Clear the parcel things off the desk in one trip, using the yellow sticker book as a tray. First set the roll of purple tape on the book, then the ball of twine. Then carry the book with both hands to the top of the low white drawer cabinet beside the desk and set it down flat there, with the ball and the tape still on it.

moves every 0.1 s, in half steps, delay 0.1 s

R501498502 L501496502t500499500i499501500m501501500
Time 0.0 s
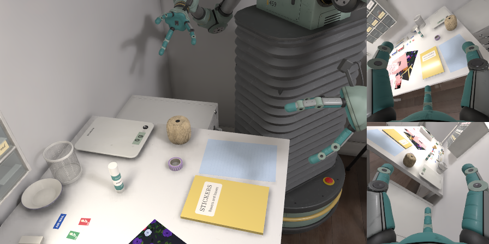C537 R477616531477527407403487521142t500418647i571541647m429541647e523643631 L554612396411543517522506597142t500582647i571459647m429459647e646535413

L488500503496492495500t500491500i492505500m508505500
L469504504489482487500t500488500i490506500m510506500
L456508505486478485500t500489500i490506500m510505500
L452512505489480485500t500492500i491505500m510505500e503528488
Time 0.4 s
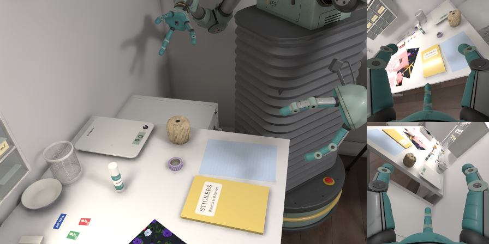C537 R477616531477527407403487521142t500418647i571541647m429541647e523643631 L550613396413548509516509598128t500572647i562464647m438464647e646535413

L453516503489482487500t500494500i490505500m510505500e506550480
L453520500490482489500t500495500i490505500m510506500e521588474
L453522503490484489500t500495500i490505500m509506500e530636470
L444524504490484489500t500493500i490506500m510506500e512666465
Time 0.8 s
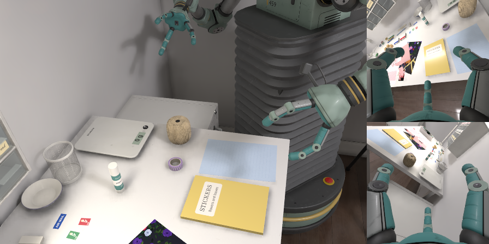C537 R476616531477527407403488521142t500418647i571541647m429541647e523643631 L541617396417555496505515599106t500564647i551470647m449470647e648543410

L438526505491486486500t500492500i490506500m510506500e484680466
L436528500489484487500t500492500i490506500m510506500e456686472
L430532498489482487500t500492500i490506500m510506500e425692483
L423534497487480486500t500491500i490506500m510506500e394676491
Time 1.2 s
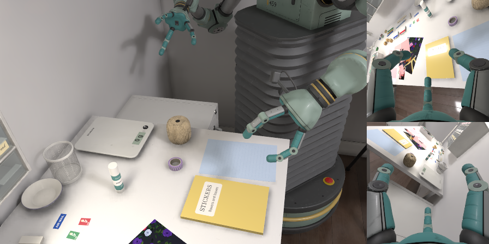C537 R477616531477527407403487521142t500418647i571541647m429541647e523643631 L531622396421560486498520598085t500556647i541476647m459476647e647576404

L412542498486478485500t500491500i496503500m505503500
L403548497486476485500t500489500i495503500m505503500
L397554498485476483500t500488500
L396556496484474481500t500495499i491505498m509505498
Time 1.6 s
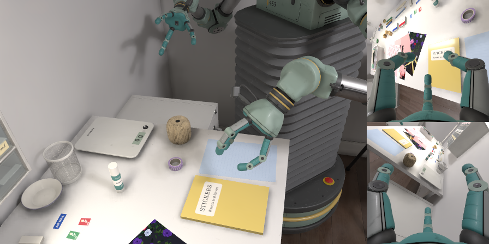C537 R476616531477527407403487521142t500418647i571541647m429541647e523643631 L512632394431566469485529595062t500543647i533481647m468481647e624606403

L398560495483472479500t500481494i474515489m526515489
L403562491482470480500t500493498i493504498m507504498
L417562489482472482500t500500501i507496502m493496502
L438560485485476483500
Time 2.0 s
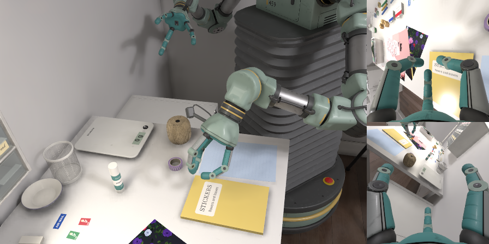C537 R476616531477527407403488521142t500418647i571541647m429541647e523643631 L495642393445569454475539588027t500528644i516491641m485491641e594620411

L463546487489484487500
hold
L500506496497498499500
hold
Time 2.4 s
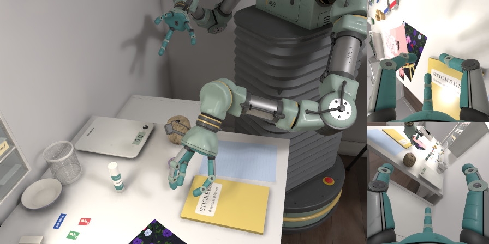C537 R476616531477527407403488521142t500418647i571541647m429541647e523643631 L486651391457570443469548582053t500535647i530483646m470483646e580624418

hold
hold
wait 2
L504496500
hold
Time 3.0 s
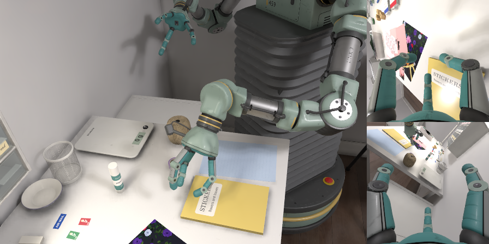C537 R476616531477527407403488521142t500418647i571541647m429541647e523643631 L486651390457570443469548582054t500535647i530483647m470483647e580624418

hold
hold
L504514500
L508532498
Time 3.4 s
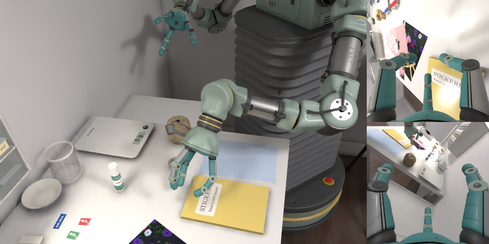C537 R476616531477527407403488521142t500418647i571541647m429541647e523643631 L486651390457569443469548582054t500535647i530483647m470483647e580624418

L510542497
L508538498
L504532500e505506502
L504528503
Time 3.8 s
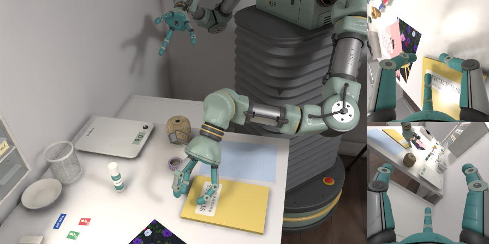C537 R476616531477527407403488521142t500418647i571541647m429541647e523643631 L487658390457570443469548582054t500535647i530483647m470483647e582627419

L503516501
Lm499500500
Lm498501500
Lt500504501
hold
